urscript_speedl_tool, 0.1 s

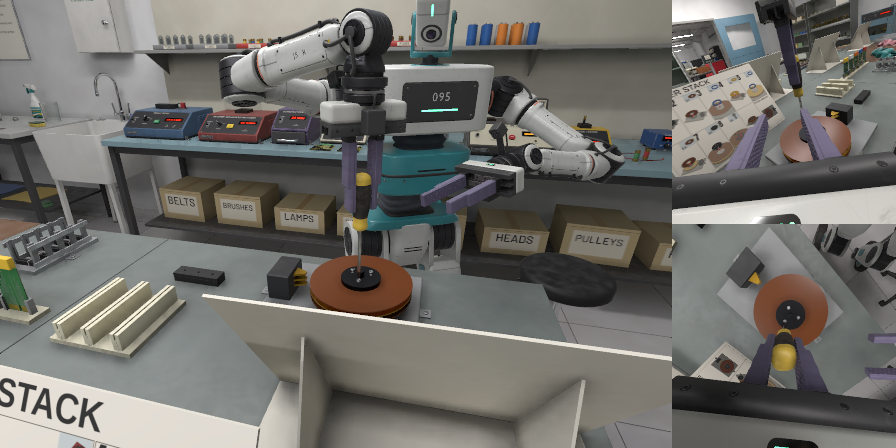R 41 232 601, -1 100 -1, 93 1 37, 29. L 191 253 655, -82 16 -55, -54 9 84, 52. Base. Camera 463, 0 41 91, 100 1 0

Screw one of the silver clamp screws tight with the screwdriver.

speedl(in_tool([0.000, 0.000, 0.000, 0.01, 0.01, -2.23]), a=5) # right
rq_move(217) # right
speedl(in_tool([0.000, 0.000, 0.000, 0.00, 0.00, 0.00]), a=5) # left
rq_move(152) # left
set_base([0.000, 0.000, 0.00])
